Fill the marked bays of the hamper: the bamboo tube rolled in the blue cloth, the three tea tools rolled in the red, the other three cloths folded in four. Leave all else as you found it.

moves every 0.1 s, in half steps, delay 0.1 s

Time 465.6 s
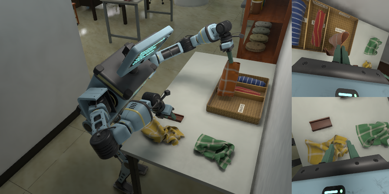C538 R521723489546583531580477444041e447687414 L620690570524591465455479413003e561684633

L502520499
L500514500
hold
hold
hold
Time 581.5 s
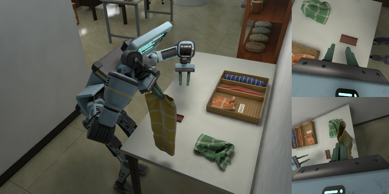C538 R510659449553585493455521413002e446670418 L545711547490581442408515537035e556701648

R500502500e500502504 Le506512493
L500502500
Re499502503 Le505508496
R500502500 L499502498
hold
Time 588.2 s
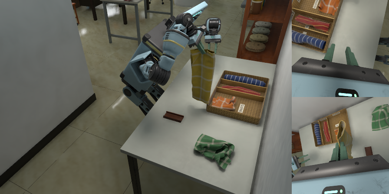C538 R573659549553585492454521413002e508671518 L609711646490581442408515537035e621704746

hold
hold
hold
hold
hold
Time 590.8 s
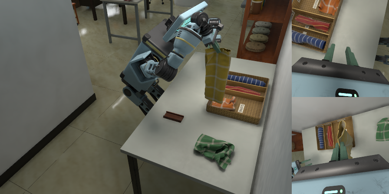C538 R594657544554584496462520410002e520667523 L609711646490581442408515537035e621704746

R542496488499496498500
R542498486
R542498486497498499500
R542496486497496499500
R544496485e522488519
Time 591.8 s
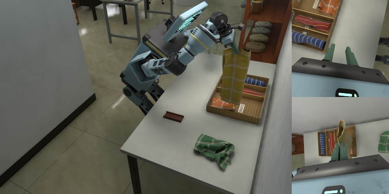C538 R617656536555583498468519407002e533663533 L609711646490581442408515537035e621704746

R541500484497498499500
R540500482497496499500
R538502483
R538502481499498498500
R536504482499498498500
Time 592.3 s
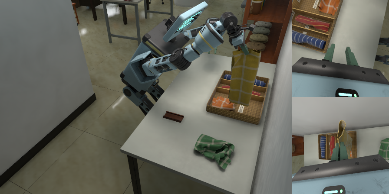C538 R628656531555583499470518406002e541660542 L609711646490581442408515537035e621704746

R532508483499496498500
R530510484
R528512483499498498500
R522516485497498499500
R516520487497498499500e524490540
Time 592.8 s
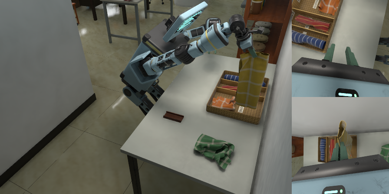C538 R636659527556583500473519405002e548657553 L609711646490581442408515537035e621704746

R514522486e518498523
R511522489499498498500e508510493
R507524491500496500500e495524465
R505526490500496500500
R502522493
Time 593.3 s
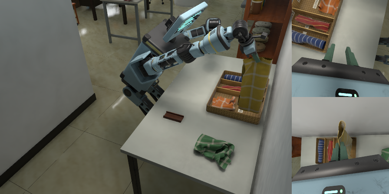C538 R639665524556583501476518405002e549661551 L609711646490581442408515537035e621704746

R500524496500496500500
R499522496
R499522498500496500500
R499514498
hold
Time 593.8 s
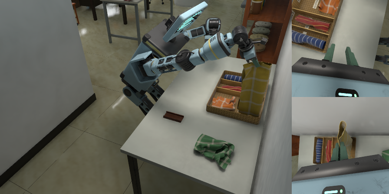C538 R639671523556583503479518404002e547667543 L609711646490581442408515537035e621704746

hold
hold
hold
hold
hold
hold
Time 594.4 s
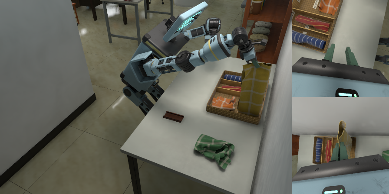C538 R639671523556583503479518404002e547667543 L609711646490581442408515537035e621704746

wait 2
R497502499493496503500
R494504496485494506500
R494504496483492507500
R494506496483492507500
R492506497483490507500
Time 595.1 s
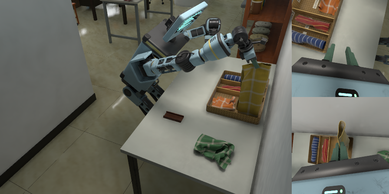C538 R638672522553585497483508402002e547667544 L609711647490581442408515537035e621704746

R492506497483490507500
R493504494483492507500
R494504496483492507500
R494504496483492507500
R494506496483492507500
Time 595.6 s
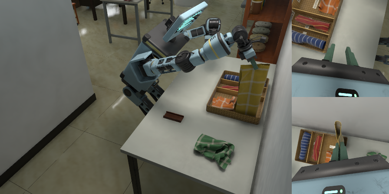C538 R636673521549587488492491401002e546667543 L609711647490581442408515537035e621704746

hold
R498502501497498503500
R500500500
R501500502500500500500
R503506507502504499500
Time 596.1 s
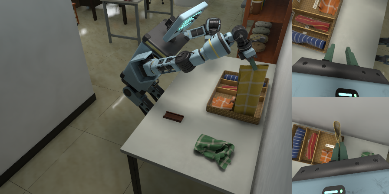C538 R636674521546587484495485401002e546667543 L609711646490581442408515537035e621704746

R507514512504506499500
R511516517504508499500
R510516520504508499500
R511516522504508499500
R510516520504508499500
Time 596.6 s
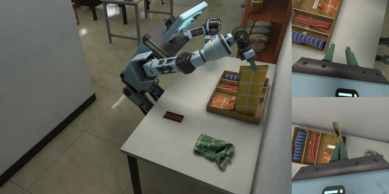C538 R638677525546587484489488401002e547670542 L609711647490581442408515537035e621704746

R511516524504508500500
R513514523504508500500
R515514527504508499500
R515514527504508499500
R513516527504508499500
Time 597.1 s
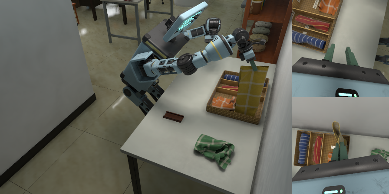C538 R641681531546587483481491402002e549672543 L609711647490581442408515537035e621704746

R515516528504508499500
R516516530504508499500
R517516532504508500500e510500513
R517520532504508500500
R517520532504508499500
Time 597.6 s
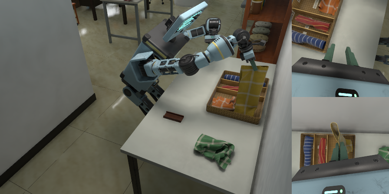C538 R645686539545588483474495404002e552673546 L609711646490581442408515537035e621703746

R516524530504508499500
R516522530504510499500
R516524530504508499500
R514526531504508499500
R515528527504508500500
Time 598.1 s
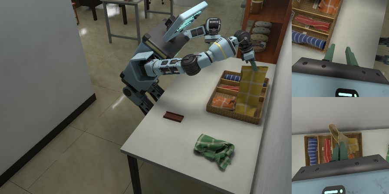C538 R649692548545588483466499406002e556677549 L609711647490581442408515537035e621704746

R515528527504508500500
R512530525504508499500
R511530524504508499500
R512530521504508499500
R512530521504508499500
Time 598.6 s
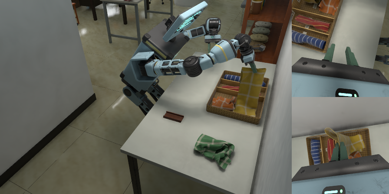C538 R653700554544588482459502409002e559681551 L609711646490581442408515537035e621703746

R510530520504508499500
R508528516504506499500
R507528512502504499500
R505530509
R503528507e500510496
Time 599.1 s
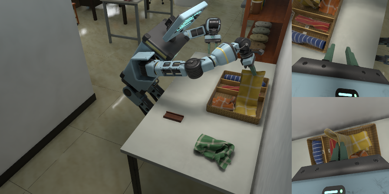C538 R655708559544588482454505411002e560685552 L609711646490581442408515537035e621703746

R501528504e500506494
R500526500
R499526498
R499526496
R499526496501500502500
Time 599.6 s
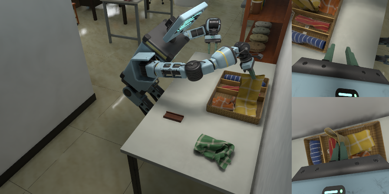C538 R655715559544588482454505411002e560689549 L609711646490581442408515537035e621704746

R499516498
hold
hold
hold
hold
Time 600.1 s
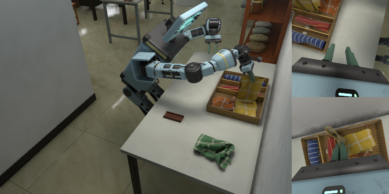C538 R655718559544588482454505411002e560690549 L609711646490581442408515537035e621704746

hold
hold
R499500498
R495504491506502498500
R488508485511502496500
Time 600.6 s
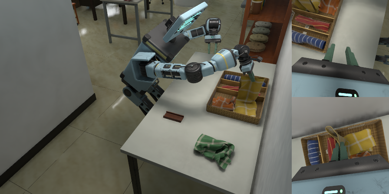C538 R655718559544588483454505411002e559690548 L609711647490581442408515537035e621704746

R484510481515504494500
R485508482515504494500
R484510481515502494500
R482512481515502494500
R481512478514504492500
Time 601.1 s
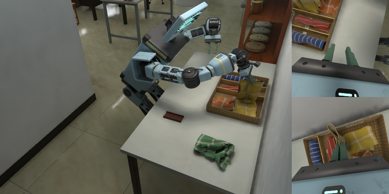C538 R651720554548587493452519414002e552696538 L609711647490581442408515537035e621704746

R479514478515504494500
R477516479515504494500
R477518479515502494500
R475520480515502494500
R475522480515504494500
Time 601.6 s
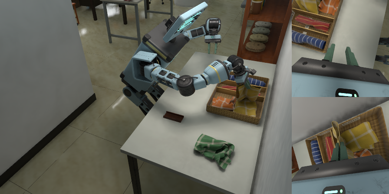C538 R645724548553585503451534420002e543703529 L609711647489581442408515537035e621704746

R473524480515504494500
R474524482515502494500
R475524484515502494500
R477524485515504494500
R478526487513504495500e462520480
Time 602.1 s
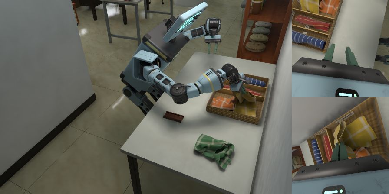C538 R638731543558580512451547427002e533711522 L609711646489581442408515537035e621704746

R480526488513502495500
R481524490515502494500
R483524489515504494500
R484522491515504494500
R484520493515502494500
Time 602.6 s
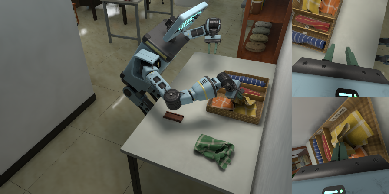C538 R633737540563575520451558435002e524717519 L609711646489581442408515537035e621704746

R486520492515502494500
R488518492513504495500
R492512497509502496500
R497504499
hold
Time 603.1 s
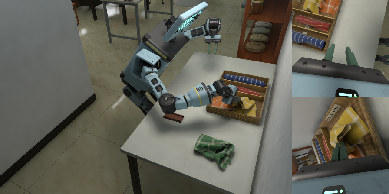C538 R630741539567570527453567443002e519721517 L609711646490581442408515537035e621704746

hold
hold
R497508499494498500500
R496516495488496502500
R495520493486494503500
R495518493486494503500
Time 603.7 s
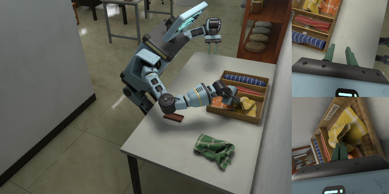C538 R629743538565572524453563438002e519721517 L609711646490581442408515537035e621704746

R493518494486494501500
R495518493486494501500
R503516490488494502500
R511512489489494504500
R515510488489494504500
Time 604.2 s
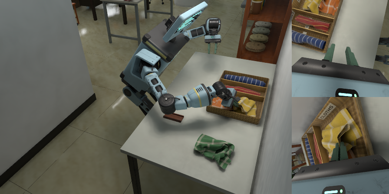C538 R629748536562576519456554428002e520721518 L609711646490581442408515537035e621704746

R515510488488494502500
R516510487488494502500
R516508485491494504500
R515508488493496503500
R515508490
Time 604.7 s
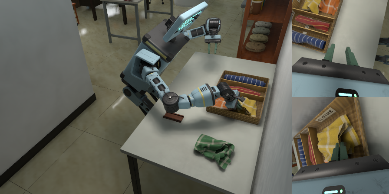C538 R633750533559579515459546421002e525720520 L609711646490581442408515537035e621704746

R515508490497500503500
R515506490
R515506490497498503500
R515504490e516490507
R510502494
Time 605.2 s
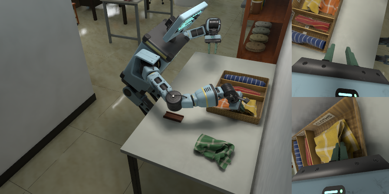C538 R637753530556581514459542419002e530719522 L609711646490581442408515537035e621704746

hold
hold
hold
R500502494
R501504491500500500506
R502504493
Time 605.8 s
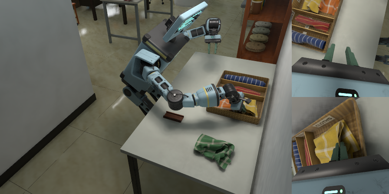C538 R638753529557581514458542419002e531718522 L609711647490581442408515537035e621704746

hold
R500500500
hold
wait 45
R500500500500500500506
hold
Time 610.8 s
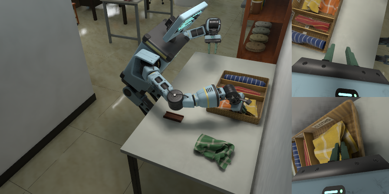C538 R638753528557581514459542419013e531718522 L609711646490581442408515537035e621704746

R500500500500500500507
hold
R498498501
R489484498
R476468494
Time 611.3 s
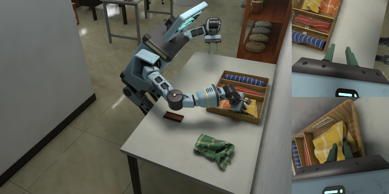C538 R637752528556581514459542419020e530718522 L609711646489581442408515537035e621704746

R466450490
R460440490500500500503
R460444490497500503500
R465454492495498508500
R464456490493498509500
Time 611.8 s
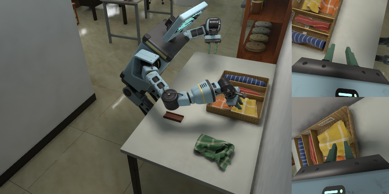C538 R627739525554583512458539418023e523712517 L609711646490581442408515537035e621704746

R457454489493500509504
R446448487492500507500e468466484
R438444483492498507500
R429442483495498508500
R425444484495498508504
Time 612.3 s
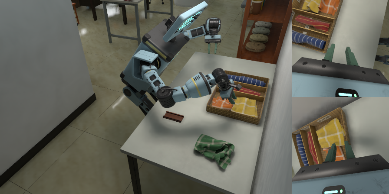C538 R612724522548587506456531416027e515705514 L609711647489581442408515537035e621704746

R424446487493498509500
R425454488493498509500
R431464494493498509500
R437472497493498509505
R442480501495498508500
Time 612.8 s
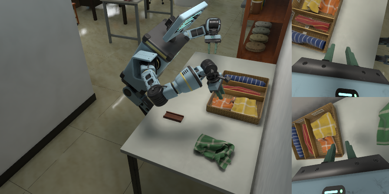C538 R593713519541591501455521413036e503699511 L609711646489581442408515537035e621704746

R449486502495500508500
R471492503
hold
R500502500
hold
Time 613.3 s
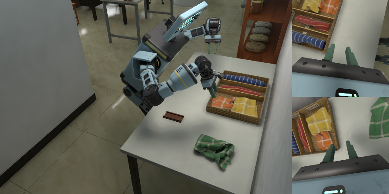C538 R587711519538592499454518413036e500698511 L609711647489581442408515537035e621704746

R500500500
B500498500
B500496500
B499493500
B499490500
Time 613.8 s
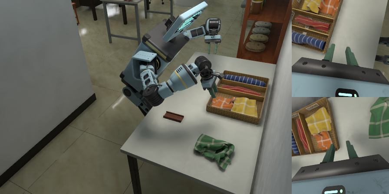C538 R586711518538592499454518413036e499698509 L608711645489581442408515537035e620704745

B499487500
B499484500
B498481500
B498478500
B498476500
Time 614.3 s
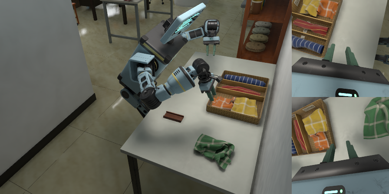C538 R581711511538592499454517413036e494698502 L603711638489581442408515537035e615704737

B498474500
B497472500
B497470501
B497468501
B497466500
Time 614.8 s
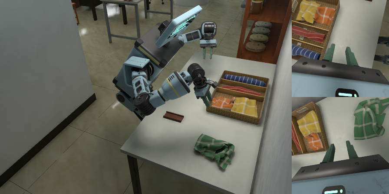C538 R573711498538592499455518413036e486698489 L595711625490581442408515537035e607704724

B497464500
B497463500
B497462500
B497461500
B497460500
